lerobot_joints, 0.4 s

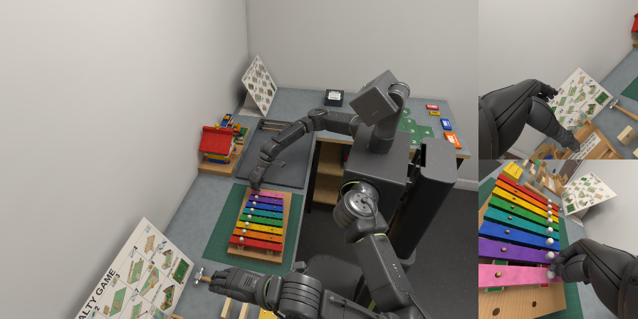R joints 67 36 -84 103 73 -50 -4, 480 -16 875, -1 0 -100, 35 94 -1, 0, tips 14 50 97, 21 42 104, 4 43 103, -8 34 52, -18 33 47. L joints 105 128 -68 112 109 -69 -15, 280 553 1179, 35 0 -94, -94 0 -35, 81, tips 13 10 103, 18 -89 104, 3 -90 105, -11 -90 102, -24 -88 86. Torso joints 720. Base. Camera 94 803 1845, 38 -65 -66, -89 -45 -7
{"right_j1.pos": 67.4, "right_j2.pos": 36.0, "right_j3.pos": -84.3, "right_j4.pos": 102.7, "right_j5.pos": 73.2, "right_j6.pos": -49.8, "right_j7.pos": -4.0, "right_grip.pos": 0, "right_thumb_x.pos": 13.6, "right_thumb_y.pos": 49.9, "right_thumb_z.pos": 97.4, "right_index_x.pos": 20.8, "right_index_y.pos": 42.1, "right_index_z.pos": 103.9, "right_middle_x.pos": 4.1, "right_middle_y.pos": 42.8, "right_middle_z.pos": 102.6, "right_ring_x.pos": -8.1, "right_ring_y.pos": 33.5, "right_ring_z.pos": 52.3, "right_little_x.pos": -17.7, "right_little_y.pos": 32.9, "right_little_z.pos": 47.3, "left_j1.pos": 105.1, "left_j2.pos": 128.0, "left_j3.pos": -68.5, "left_j4.pos": 112.4, "left_j5.pos": 108.9, "left_j6.pos": -68.8, "left_j7.pos": -14.5, "left_grip.pos": 100, "left_thumb_x.pos": 12.7, "left_thumb_y.pos": 10.4, "left_thumb_z.pos": 103.3, "left_index_x.pos": 17.7, "left_index_y.pos": -89.1, "left_index_z.pos": 104.2, "left_middle_x.pos": 3.3, "left_middle_y.pos": -89.6, "left_middle_z.pos": 105.2, "left_ring_x.pos": -10.5, "left_ring_y.pos": -90.1, "left_ring_z.pos": 102.1, "left_little_x.pos": -23.7, "left_little_y.pos": -87.9, "left_little_z.pos": 85.7, "t1.pos": 720.0, "forward.pos": 0.0, "left.pos": 0.0, "turn_left.pos": 0.0}

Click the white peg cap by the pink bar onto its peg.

{"right_j1.pos": 67.3, "right_j2.pos": 36.0, "right_j3.pos": -84.5, "right_j4.pos": 102.6, "right_j5.pos": 73.1, "right_j6.pos": -49.9, "right_j7.pos": -4.0, "right_grip.pos": 0, "right_thumb_x.pos": 17.3, "right_thumb_y.pos": 67.9, "right_thumb_z.pos": 83.7, "right_index_x.pos": 15.1, "right_index_y.pos": 26.8, "right_index_z.pos": 95.9, "right_middle_x.pos": 4.1, "right_middle_y.pos": 31.6, "right_middle_z.pos": 95.7, "right_ring_x.pos": -8.1, "right_ring_y.pos": 33.5, "right_ring_z.pos": 49.7, "right_little_x.pos": -17.6, "right_little_y.pos": 33.9, "right_little_z.pos": 44.4, "left_j1.pos": 105.1, "left_j2.pos": 128.0, "left_j3.pos": -68.6, "left_j4.pos": 112.2, "left_j5.pos": 108.9, "left_j6.pos": -68.7, "left_j7.pos": -14.7, "left_grip.pos": 100, "left_thumb_x.pos": 12.7, "left_thumb_y.pos": 10.4, "left_thumb_z.pos": 103.3, "left_index_x.pos": 17.7, "left_index_y.pos": -89.1, "left_index_z.pos": 104.2, "left_middle_x.pos": 3.3, "left_middle_y.pos": -89.6, "left_middle_z.pos": 105.2, "left_ring_x.pos": -10.5, "left_ring_y.pos": -90.1, "left_ring_z.pos": 102.1, "left_little_x.pos": -23.7, "left_little_y.pos": -87.9, "left_little_z.pos": 85.7, "t1.pos": 719.9, "forward.pos": 0.0, "left.pos": -0.2, "turn_left.pos": 0.0}
